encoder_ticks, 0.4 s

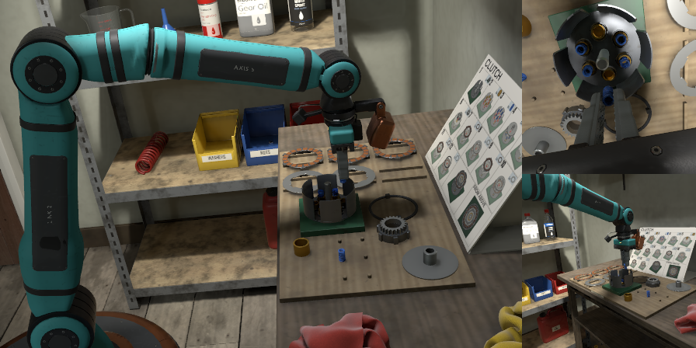R joints 1 9 99 0 72 13, 735 -9 129, 0 0 -100, 23 97 0, 13. Camera 402 -1146 793, 12 87 -48, 97 -20 -13
2056,2148,3174,2046,2868,2191,13

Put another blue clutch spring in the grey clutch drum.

2055,2149,3184,2048,2859,2191,10
